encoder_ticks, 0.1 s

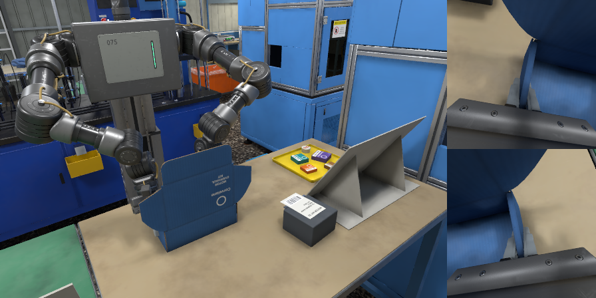R joints 72 13 -111 87 -51 -44 -26, 563 -87 32, 49 3 -87, 6 -100 0, 9. L joints 73 19 -114 94 -52 -47 -17, 545 148 28, 49 3 -87, 7 -100 0, 9. Torso joints 834. Base. Camera 1286 -210 633, -81 39 -43, 45 89 -4
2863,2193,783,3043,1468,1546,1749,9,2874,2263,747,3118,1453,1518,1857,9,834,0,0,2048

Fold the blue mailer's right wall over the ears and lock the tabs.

2853,2179,757,3009,1506,1550,1725,7,2861,2262,726,3107,1506,1486,1824,0,833,0,0,2048
